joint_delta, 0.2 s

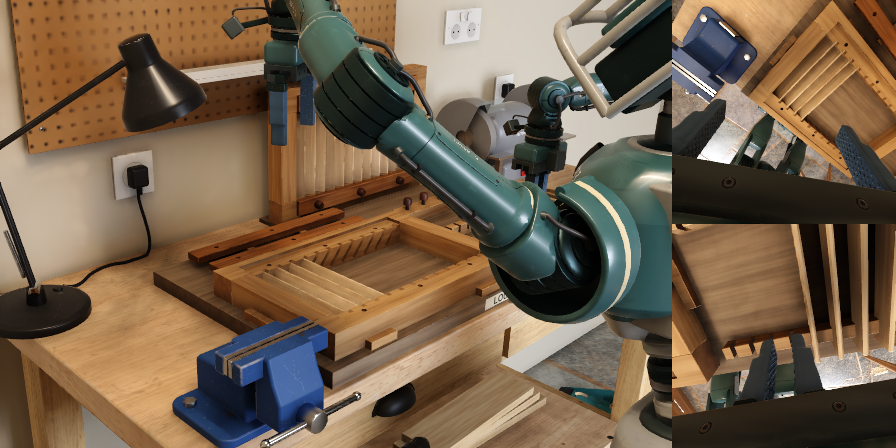R joints 132 59 -122 124 -69 80 -122, 363 -230 118, 0 6 -100, 0 -100 -6, 17. L joints 152 46 -125 82 127 -109 59, 420 318 347, 0 0 -100, 50 -87 0, 110. Torso joints 353. Base. Camera -411 1038 621, 67 -65 -36, -69 -72 2

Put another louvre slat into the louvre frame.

R490532477508452517483500 L500499500499500499499500 B500500500
